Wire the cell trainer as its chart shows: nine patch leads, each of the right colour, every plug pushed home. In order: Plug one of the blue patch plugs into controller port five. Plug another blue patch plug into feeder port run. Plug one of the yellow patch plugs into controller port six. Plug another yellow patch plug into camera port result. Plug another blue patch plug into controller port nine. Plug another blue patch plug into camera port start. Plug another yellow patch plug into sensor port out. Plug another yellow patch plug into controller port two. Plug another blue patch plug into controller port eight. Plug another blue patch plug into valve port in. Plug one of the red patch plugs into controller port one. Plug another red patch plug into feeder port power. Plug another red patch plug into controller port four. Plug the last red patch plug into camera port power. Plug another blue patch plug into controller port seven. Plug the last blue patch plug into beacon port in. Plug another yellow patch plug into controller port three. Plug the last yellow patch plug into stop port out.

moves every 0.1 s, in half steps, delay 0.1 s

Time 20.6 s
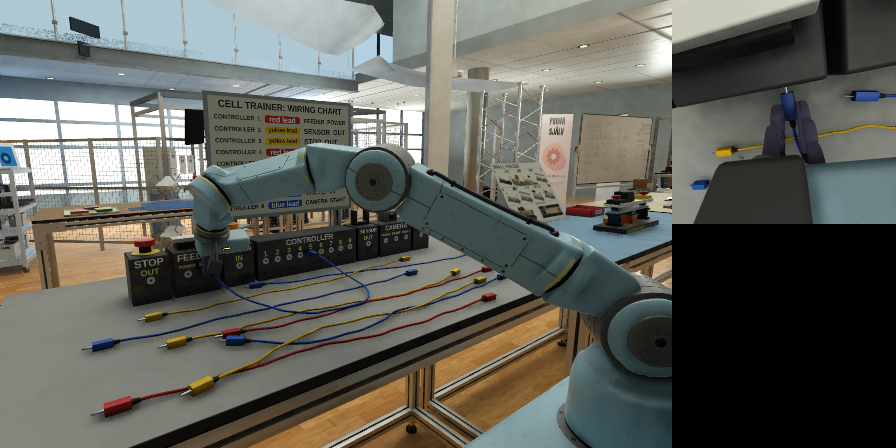C509 R430560453476590537583499556013e517505401

R493500511
R491500513
R491500515
R489500515
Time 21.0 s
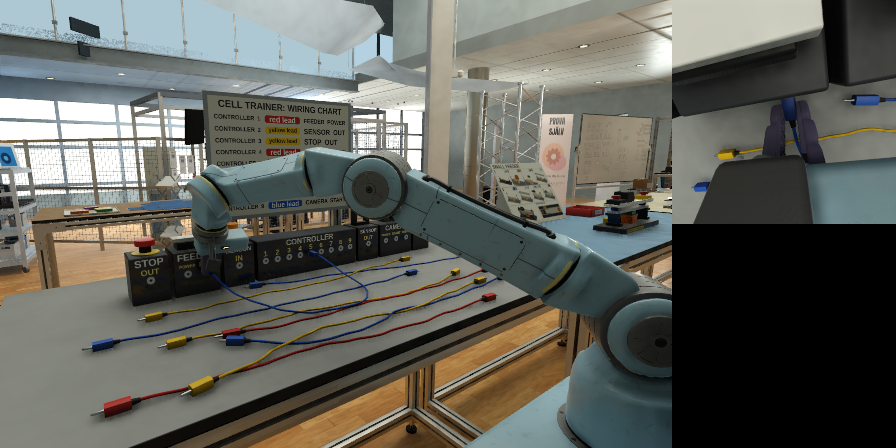C509 R429560454476590537583499555013e516508403

R491500513
R500500500502500502500
hold
hold
